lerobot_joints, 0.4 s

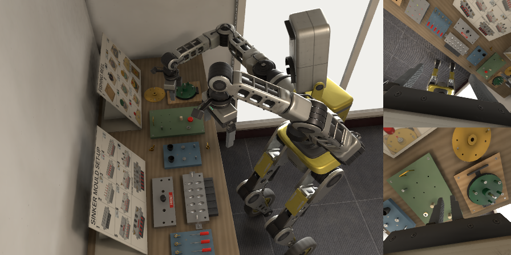R joints 75 95 -78 101 -89 87 -135, 330 -511 922, 0 0 -100, -63 -77 0, 16. L joints 143 -5 -125 35 -30 115 -144, 446 40 1303, 0 0 -100, 0 -100 0, 110. Torso joints 389. Base. Camera 861 649 2166, -31 -58 -76, -86 50 -3
{"right_j1.pos": 74.6, "right_j2.pos": 95.5, "right_j3.pos": -78.0, "right_j4.pos": 101.1, "right_j5.pos": -89.1, "right_j6.pos": 86.6, "right_j7.pos": -135.1, "right_grip.pos": 15, "left_j1.pos": 143.3, "left_j2.pos": -4.8, "left_j3.pos": -125.2, "left_j4.pos": 34.6, "left_j5.pos": -30.0, "left_j6.pos": 115.4, "left_j7.pos": -143.9, "left_grip.pos": 100, "t1.pos": 388.5, "forward.pos": 0.0, "left.pos": 0.0, "turn_left.pos": 0.0}

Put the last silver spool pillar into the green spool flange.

{"right_j1.pos": 73.8, "right_j2.pos": 79.1, "right_j3.pos": -76.3, "right_j4.pos": 94.7, "right_j5.pos": -93.1, "right_j6.pos": 88.1, "right_j7.pos": -125.6, "right_grip.pos": 15, "left_j1.pos": 143.2, "left_j2.pos": -4.8, "left_j3.pos": -125.2, "left_j4.pos": 34.6, "left_j5.pos": -30.0, "left_j6.pos": 115.4, "left_j7.pos": -143.9, "left_grip.pos": 100, "t1.pos": 388.5, "forward.pos": 0.0, "left.pos": 0.1, "turn_left.pos": 0.0}
